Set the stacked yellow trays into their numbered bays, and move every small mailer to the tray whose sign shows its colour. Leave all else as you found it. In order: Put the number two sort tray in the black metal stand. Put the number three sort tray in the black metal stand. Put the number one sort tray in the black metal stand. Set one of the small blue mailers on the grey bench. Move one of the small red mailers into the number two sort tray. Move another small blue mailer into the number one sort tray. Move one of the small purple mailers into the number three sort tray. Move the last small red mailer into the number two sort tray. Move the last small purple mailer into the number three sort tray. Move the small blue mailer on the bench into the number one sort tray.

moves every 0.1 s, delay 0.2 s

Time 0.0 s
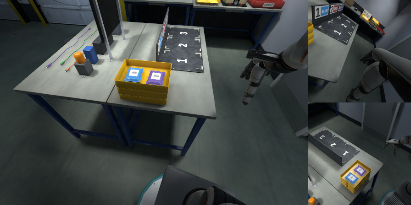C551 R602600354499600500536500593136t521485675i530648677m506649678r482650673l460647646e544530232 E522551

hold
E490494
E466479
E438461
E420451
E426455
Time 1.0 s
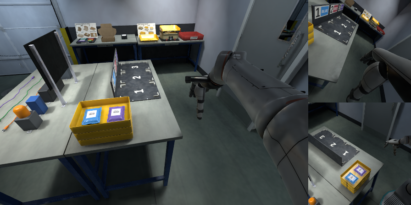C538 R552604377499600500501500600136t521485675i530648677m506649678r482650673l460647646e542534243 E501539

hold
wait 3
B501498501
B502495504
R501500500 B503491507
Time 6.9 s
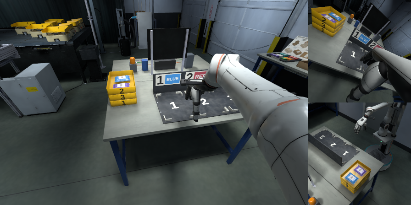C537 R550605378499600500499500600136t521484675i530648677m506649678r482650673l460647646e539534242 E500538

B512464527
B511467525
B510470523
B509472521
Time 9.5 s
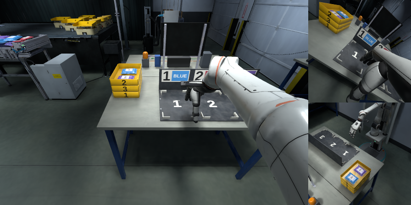C537 R550606378499600499499501600136t521484675i530648677m506649678r482650673l460647646e541534243 E500538

R501518499e500520500
R500512499e500520499
R500505500
hold
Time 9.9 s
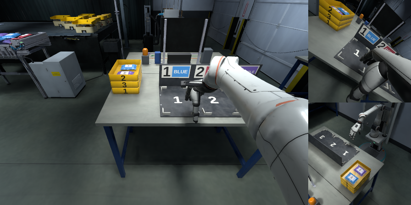C537 R550606378499600499499501600136t521484675i530648677m506649678r482650673l460647646e541534243 E500538

hold
hold
hold
R493495511501500500500t500502501i500498501m500497500r500497500l500498501
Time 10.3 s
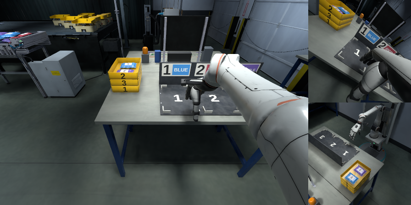C537 R550605378499600500499500600136t521484675i530648677m506649678r482650673l460647646e541534243 E500538

R485489524503499500500t500508501i500492501m500492500r500492500l500494503
R477484536505498500500t500511501i500488501m500488500r500488500l500492504
R472482544506498501500t500513501i500491500m500488500r500488500
R467481548507498501500t500512500m500488500r500488500
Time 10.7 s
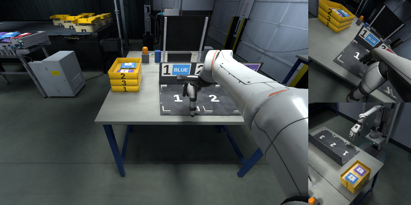C537 R545601385499600502498498600131t521490676i530640679m506644678r482644673l460643648e542534247 E500538

R464482549507498501500t500512500i500494499m500488500r500488500l501496502
R462484546508498501500t500511500i500490500m500488500r500488500
R459485546508498501500t500512500i500490500m500488500r500488500l500495502
R457486544508498501500t500511500i500490500m500488500r500488500l500492503
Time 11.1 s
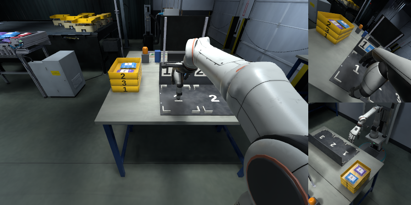C537 R530594406499599510495490599103t522505677i530631678m506628678r482628673l461637651e544533262 E500538

R456488542508498501500t500510500i500490500m500488500r500488500l500492503
R454489541508498501500t500509500i500490500m500488500r500488500l500491502
R452491540508498502500t500509500i500489500m500488500r500488500l500488501
R451493538508498502500t500509500i500488500m500488500r500488500l500487500
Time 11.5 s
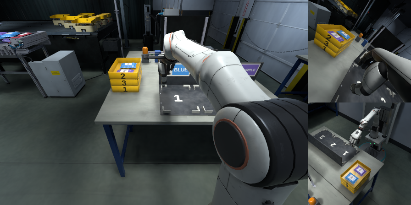C537 R508588428498598520492480598073t522520677i530616678m506611678r482611673l461627655e539536282 E500538

R449494536508498501500t500509500i500488500m500488500r500488500l500488500
R448494534508498501500t500509500i500487500m500494500r500495500l500488500
R446495532508497501500t500509500i500488500m500495500r500495500l500487500
R444496531508497501500t500509500i500493500m500496500r500497500l500488500
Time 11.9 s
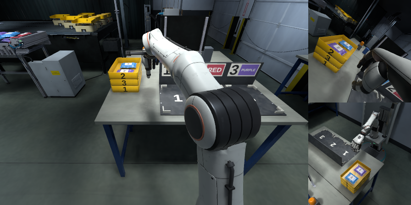C537 R489586442497596527490473596050t521529677i530603679m506598678r482598673l461612655e533541293 E500538

R445497529508498502500t500503499i500496499m500497499l500491500
R444497527508498502500t501514496i500491497m500494498
R449498524507499501500t500502500i500499500m500499500
R457498520506499501500t500508499i500496499m500498500
